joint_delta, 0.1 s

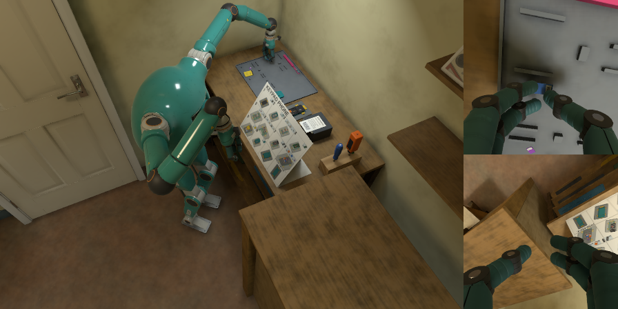R joints 102 79 -41 111 109 -113 -42, 391 -256 1237, 26 2 -97, -23 97 -4, 22, tips 0 -20 145, 12 19 146, -12 19 147. L joints 10 107 -50 66 -46 56 -81, 226 743 855, 0 -1 -100, 78 -62 1, 3, tips 0 12 145, 12 -11 147, -12 -6 145. Torso joints 475. Base. Camera 669 -943 2275, -23 53 -82, 93 35 -3

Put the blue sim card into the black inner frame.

R499500500500500500500501t500500500i500499500m500500500 L498511501503508505497497t500497499i500505498m500500500 B500500500
